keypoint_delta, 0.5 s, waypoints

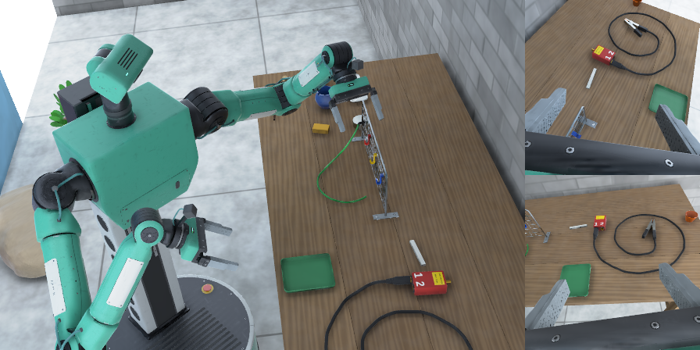R -195 1197 1093, 83 55 11, 16 -5 -99, 110. L 169 1201 1554, 26 65 -71, -94 1 -33, 110. Camera 1562, -6 66 75, 100 10 0

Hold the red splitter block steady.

R500499500499501500499500500 L486531480523500502491504507
